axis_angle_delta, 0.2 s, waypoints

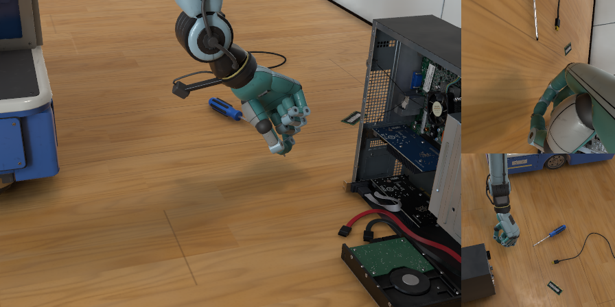R 388 657 49, 56 31 -77, -69 69 -22, 0, tips 21 46 128, 23 63 130, 8 53 77, -12 51 68, -26 49 62. Camera 1283 236 573, -83 29 -47, 32 95 3

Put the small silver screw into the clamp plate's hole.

position: 0.7 0.8 0.7; rotation: 0.00 -0.68 0.74 12.9; gripper: 0.1; thumb: 0.1 0.4 -0.2; index: 0.1 -0.4 -0.2; middle: 0.0 0.0 0.0; ring: 0.0 0.0 0.0; little: 0.0 0.0 0.0
